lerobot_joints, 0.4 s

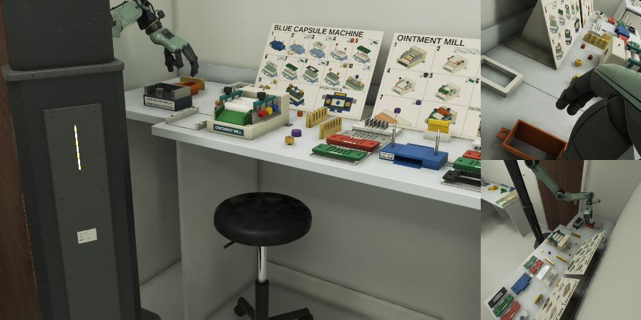R joints 41 35 62 -40 -96 111, 474 -525 106, 13 -23 -96, -87 -49 0, 88, tips 20 2 149, 31 107 150, 8 110 150, -14 49 79. Torso joints 775. Base. Camera -1495 245 533, 83 -43 -35, -46 -89 -1
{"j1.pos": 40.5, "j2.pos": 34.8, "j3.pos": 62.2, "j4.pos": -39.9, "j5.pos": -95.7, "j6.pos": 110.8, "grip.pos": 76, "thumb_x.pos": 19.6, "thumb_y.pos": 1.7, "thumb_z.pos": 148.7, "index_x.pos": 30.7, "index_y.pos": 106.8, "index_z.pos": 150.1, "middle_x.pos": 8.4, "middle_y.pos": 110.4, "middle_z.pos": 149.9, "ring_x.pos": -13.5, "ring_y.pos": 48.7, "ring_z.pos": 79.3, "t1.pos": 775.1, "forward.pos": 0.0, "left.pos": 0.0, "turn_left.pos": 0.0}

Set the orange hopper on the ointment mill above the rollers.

{"j1.pos": 40.5, "j2.pos": 35.3, "j3.pos": 59.9, "j4.pos": -40.0, "j5.pos": -94.2, "j6.pos": 112.2, "grip.pos": 58, "thumb_x.pos": 19.6, "thumb_y.pos": 12.9, "thumb_z.pos": 148.8, "index_x.pos": 30.6, "index_y.pos": 96.9, "index_z.pos": 150.0, "middle_x.pos": 8.4, "middle_y.pos": 99.4, "middle_z.pos": 149.9, "ring_x.pos": -13.6, "ring_y.pos": 48.7, "ring_z.pos": 79.4, "t1.pos": 775.1, "forward.pos": 0.1, "left.pos": 0.0, "turn_left.pos": 0.0}
